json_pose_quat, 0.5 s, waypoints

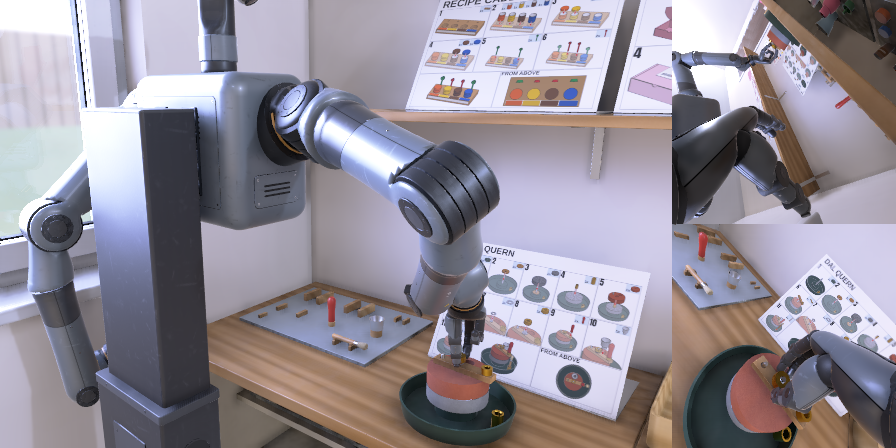R 339 -330 128, 0 0 -100, 95 31 0, 23, tips 17 28 124, 25 68 125, 6 66 124, -13 40 66. L 91 265 114, 88 34 32, -28 93 -22, 96, tips 17 13 122, 29 -106 123, 6 -107 125, -18 -107 121. Base. Camera -547 -792 614, 73 64 -23, 66 -75 0
{"right": {"position": [0.339, -0.330, 0.128], "rotation": [0.002, 0.588, 0.809, -0.001], "gripper": 0.023, "thumb": [0.017, 0.028, 0.124], "index": [0.025, 0.068, 0.125], "middle": [0.006, 0.066, 0.124], "ring": [-0.013, 0.040, 0.066]}, "left": {"position": [0.091, 0.265, 0.114], "rotation": [0.811, -0.172, 0.557, 0.054], "gripper": 0.096, "thumb": [0.017, 0.013, 0.122], "index": [0.029, -0.106, 0.123], "middle": [0.006, -0.107, 0.125], "ring": [-0.018, -0.107, 0.121]}, "base": [0.000, 0.000, 0.000]}

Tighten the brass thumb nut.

{"right": {"position": [0.338, -0.329, 0.127], "rotation": [0.000, 0.803, 0.597, 0.000], "gripper": 0.004, "thumb": [0.019, 0.044, 0.119], "index": [0.024, 0.059, 0.122], "middle": [0.006, 0.058, 0.121], "ring": [-0.013, 0.040, 0.063]}, "left": {"index": [0.029, -0.106, 0.124]}}
